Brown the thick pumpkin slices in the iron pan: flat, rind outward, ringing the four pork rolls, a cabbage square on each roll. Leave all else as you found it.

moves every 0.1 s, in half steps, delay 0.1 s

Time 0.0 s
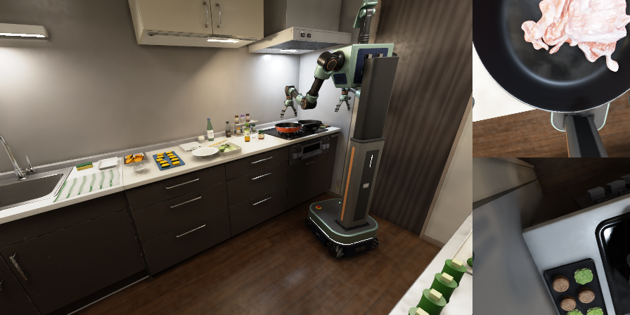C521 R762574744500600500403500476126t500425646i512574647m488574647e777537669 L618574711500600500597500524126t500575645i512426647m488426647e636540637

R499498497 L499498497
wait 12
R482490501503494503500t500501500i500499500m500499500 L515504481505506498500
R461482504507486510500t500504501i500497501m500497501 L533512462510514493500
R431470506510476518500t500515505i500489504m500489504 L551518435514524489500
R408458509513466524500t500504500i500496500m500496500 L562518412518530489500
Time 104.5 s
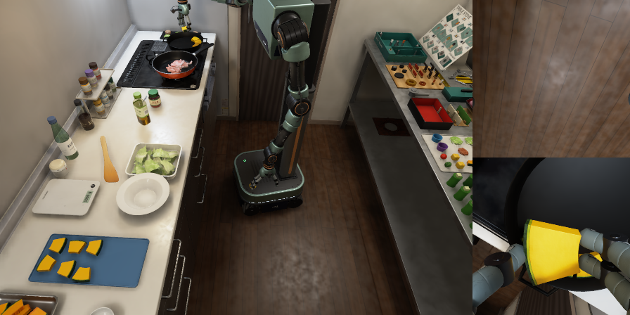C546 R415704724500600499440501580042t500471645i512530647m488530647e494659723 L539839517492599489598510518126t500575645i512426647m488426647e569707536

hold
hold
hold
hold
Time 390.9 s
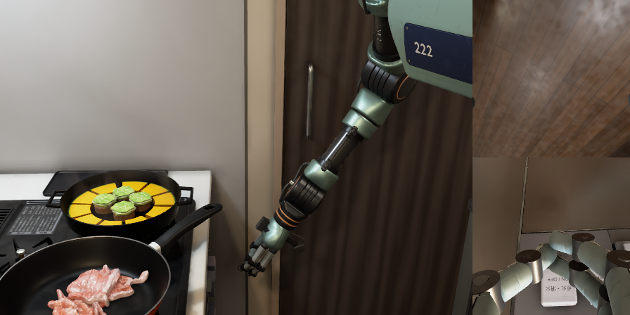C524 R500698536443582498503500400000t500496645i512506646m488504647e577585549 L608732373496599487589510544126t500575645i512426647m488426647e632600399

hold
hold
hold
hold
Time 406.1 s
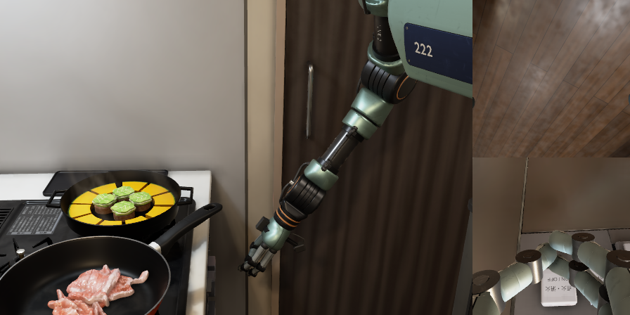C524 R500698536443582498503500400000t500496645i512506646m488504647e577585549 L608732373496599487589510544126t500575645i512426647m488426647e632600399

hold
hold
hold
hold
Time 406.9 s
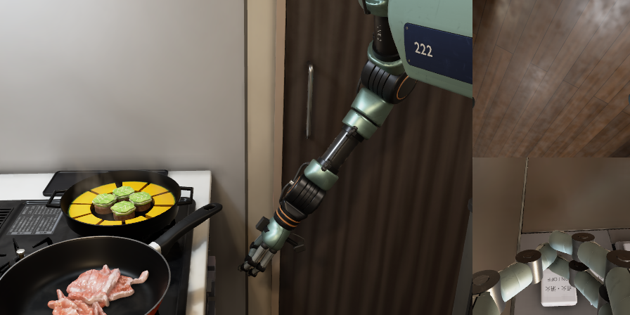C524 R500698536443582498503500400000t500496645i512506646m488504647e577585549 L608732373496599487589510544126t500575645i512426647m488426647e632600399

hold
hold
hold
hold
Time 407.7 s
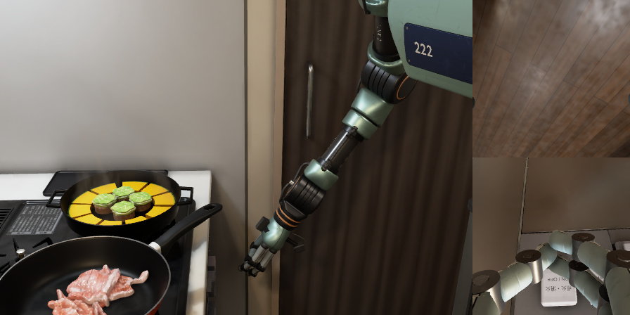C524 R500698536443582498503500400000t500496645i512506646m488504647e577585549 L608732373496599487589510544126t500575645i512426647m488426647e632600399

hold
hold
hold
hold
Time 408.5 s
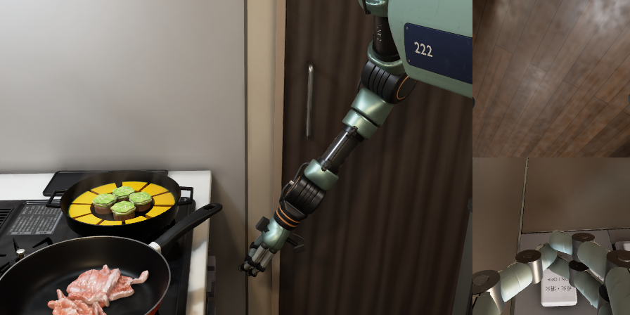C524 R500698536443582498503500400000t500496645i512506646m488504647e577585549 L608732373496599487589510544126t500575645i512426647m488426647e632600399

hold
hold
hold
hold
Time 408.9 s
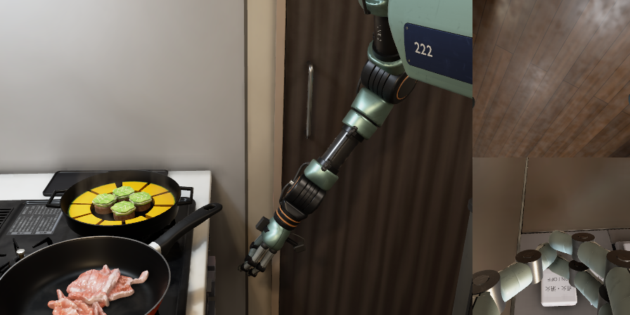C524 R500698536443582498503500400000t500496645i512506646m488504647e577585549 L608732373496599487589510544126t500575645i512426647m488426647e632600399

hold
hold
hold
hold
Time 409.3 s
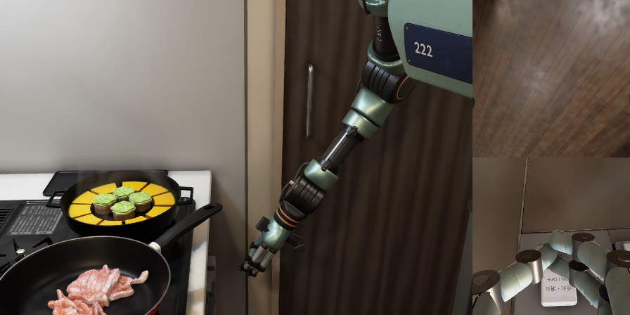C524 R500698536443582498503500400000t500496645i512506646m488504647e577585549 L608732373496599487589510544126t500575645i512426647m488426647e632600399

hold
hold
hold
hold
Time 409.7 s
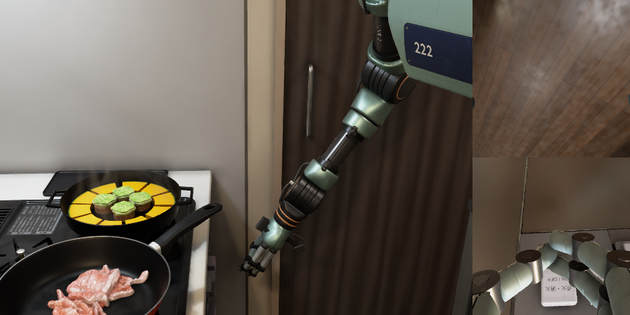C524 R500698536443582498503500400000t500496645i512506646m488504647e577585549 L608732373496599487589510544126t500575645i512426647m488426647e632600399

hold
hold
hold
hold
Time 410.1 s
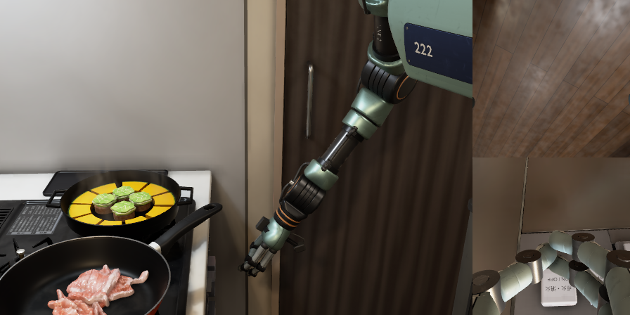C524 R500698536443582498503500400000t500496645i512506646m488504647e577585549 L608732373496599487589510544126t500575645i512426647m488426647e632600399

hold
hold
hold
hold
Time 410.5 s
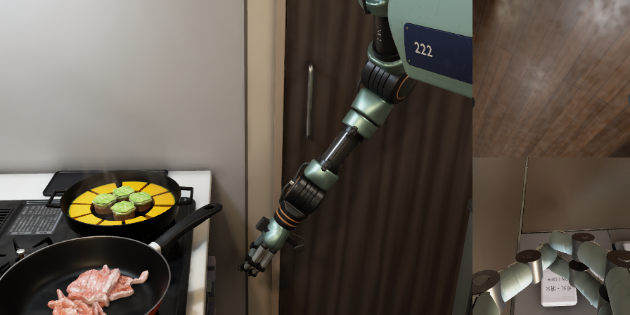C524 R500698536443582498503500400000t500496645i512506646m488504647e577585549 L608732373496599487589510544126t500575645i512426647m488426647e632600399

hold
hold
hold
hold
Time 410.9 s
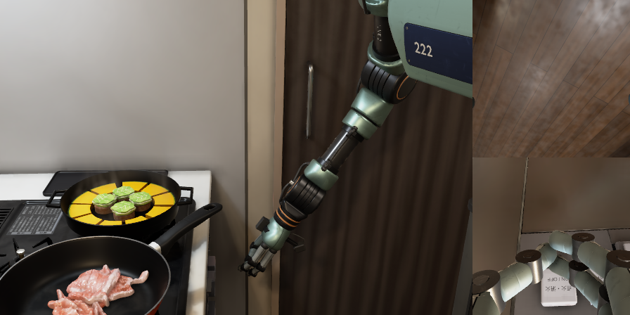C524 R500698536443582498503500400000t500496645i512506646m488504647e577585549 L608732373496599487589510544126t500575645i512426647m488426647e632600399

hold
hold
hold
hold
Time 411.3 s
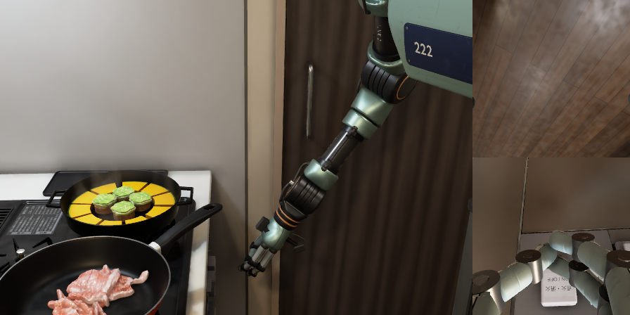C524 R500698536443582498503500400000t500496645i512506646m488504647e577585549 L608732373496599487589510544126t500575645i512426647m488426647e632600399

hold
hold
hold
hold
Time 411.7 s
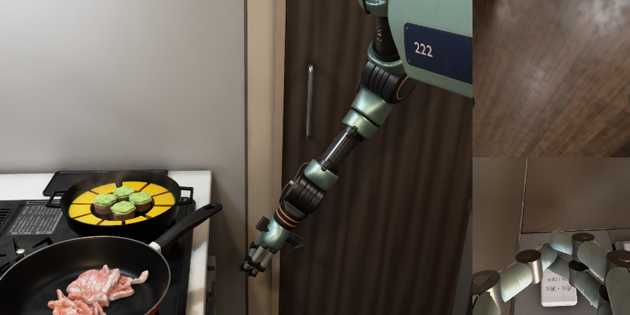C524 R500698536443582498503500400000t500496645i512506646m488504647e577585549 L608732373496599487589510544126t500575645i512426647m488426647e632600399

hold
hold
hold
hold
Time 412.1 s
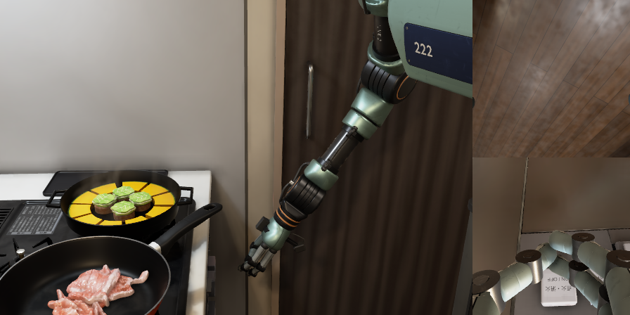C524 R500698536443582498503500400000t500496645i512506646m488504647e577585549 L608732373496599487589510544126t500575645i512426647m488426647e632600399

hold
hold
hold
hold
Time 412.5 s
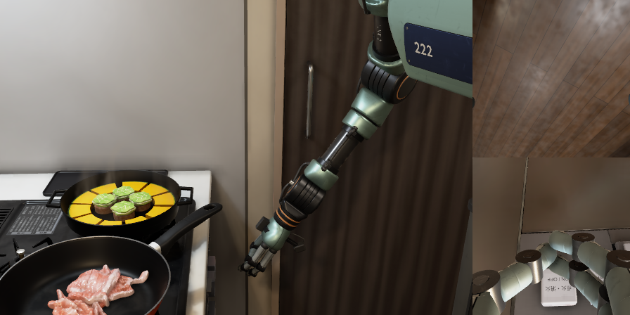C524 R500698536443582498503500400000t500496645i512506646m488504647e577585549 L608732373496599487589510544126t500575645i512426647m488426647e632600399

hold
hold
hold
hold
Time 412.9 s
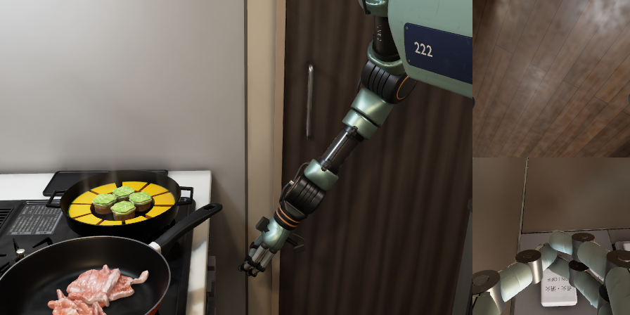C524 R500698536443582498503500400000t500496645i512506646m488504647e577585549 L608732373496599487589510544126t500575645i512426647m488426647e632600399

hold
hold
hold
hold
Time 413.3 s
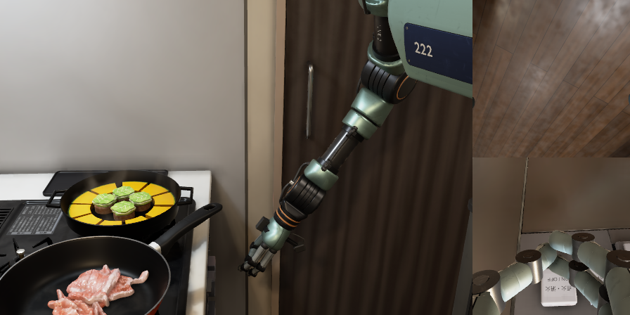C524 R500698536443582498503500400000t500496645i512506646m488504647e577585549 L608732373496599487589510544126t500575645i512426647m488426647e632600399

hold
hold
hold
hold
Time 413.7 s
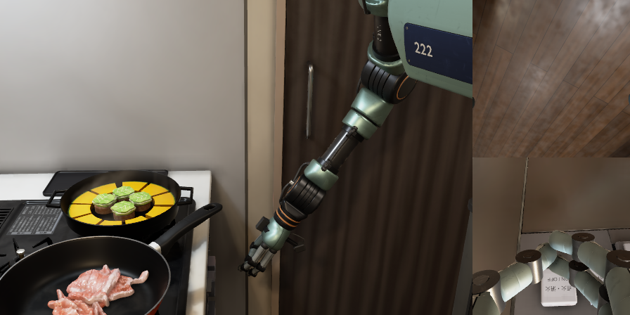C524 R500698536443582498503500400000t500496645i512506646m488504647e577585549 L608732373496599487589510544126t500575645i512426647m488426647e632600399

hold
hold
hold
hold
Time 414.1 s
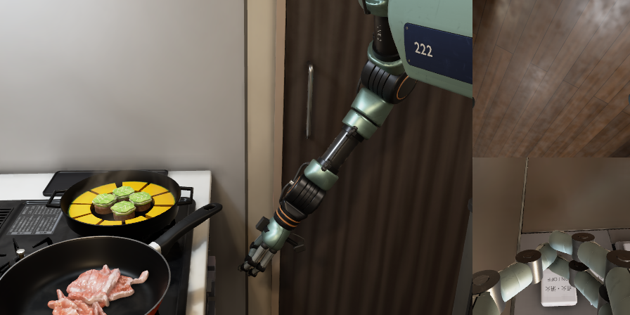C524 R500698536443582498503500400000t500496645i512506646m488504647e577585549 L608732373496599487589510544126t500575645i512426647m488426647e632600399

hold
hold
hold
hold
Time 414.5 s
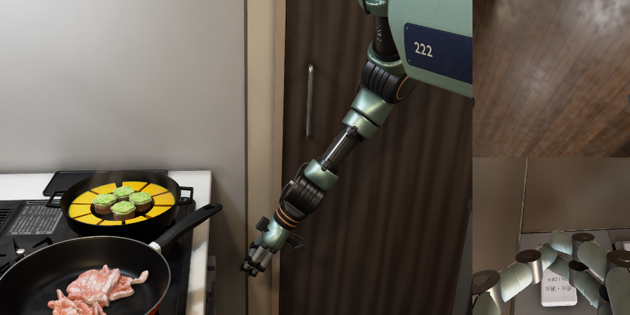C524 R500698536443582498503500400000t500496645i512506646m488504647e577585549 L608732373496599487589510544126t500575645i512426647m488426647e632600399

hold
hold
hold
hold
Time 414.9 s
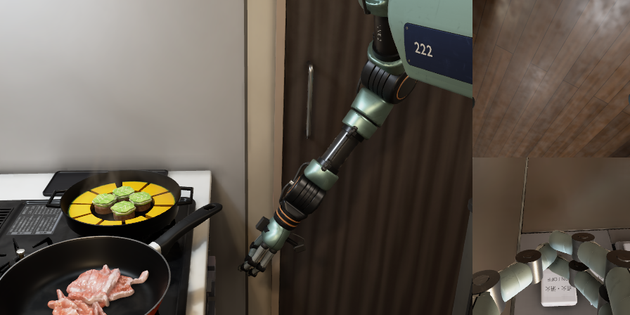C524 R500698536443582498503500400000t500496645i512506646m488504647e577585549 L608732373496599487589510544126t500575645i512426647m488426647e632600399

hold
hold
hold
hold
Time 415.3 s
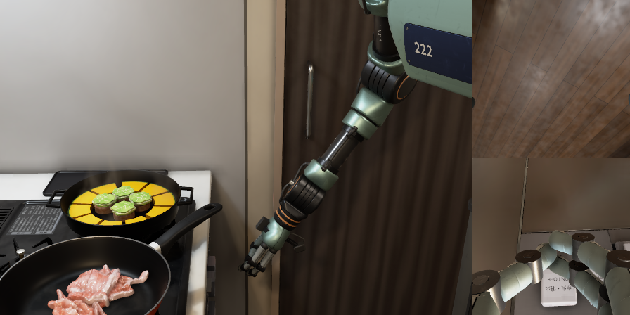C524 R500698536443582498503500400000t500496645i512506646m488504647e577585549 L608732373496599487589510544126t500575645i512426647m488426647e632600399

hold
hold
hold
hold
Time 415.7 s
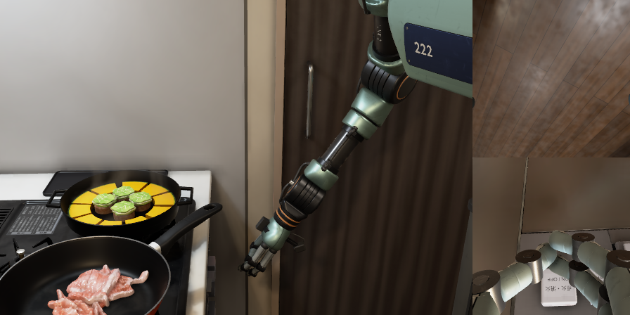C524 R500698536443582498503500400000t500496645i512506646m488504647e577585549 L608732373496599487589510544126t500575645i512426647m488426647e632600399

hold
hold
hold
hold
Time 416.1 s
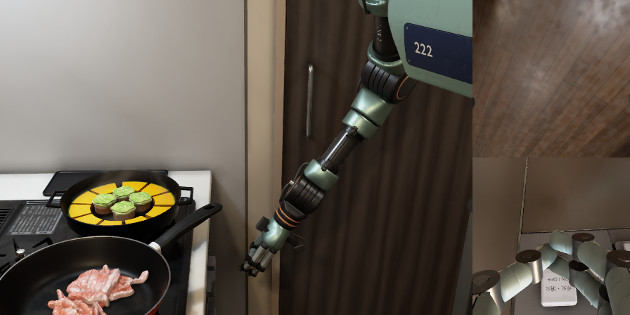C524 R500698536443582498503500400000t500496645i512506646m488504647e577585549 L608732373496599487589510544126t500575645i512426647m488426647e632600399

hold
hold
hold
hold
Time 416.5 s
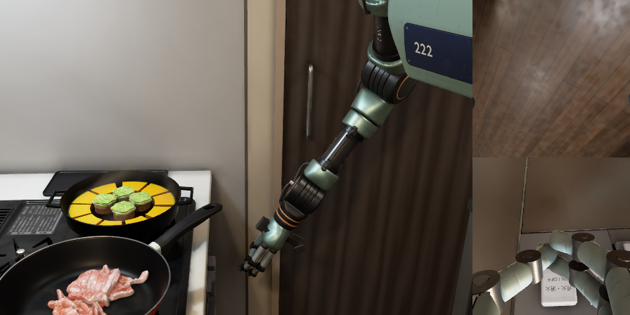C524 R500698536443582498503500400000t500496645i512506646m488504647e577585549 L608732373496599487589510544126t500575645i512426647m488426647e632600399

hold
hold
hold
hold
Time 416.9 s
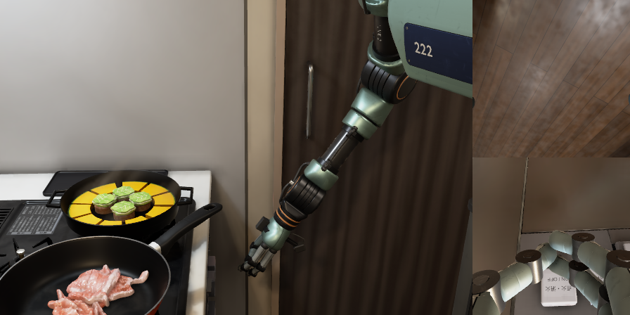C524 R500698536443582498503500400000t500496645i512506646m488504647e577585549 L608732373496599487589510544126t500575645i512426647m488426647e632600399

hold
hold
hold
hold
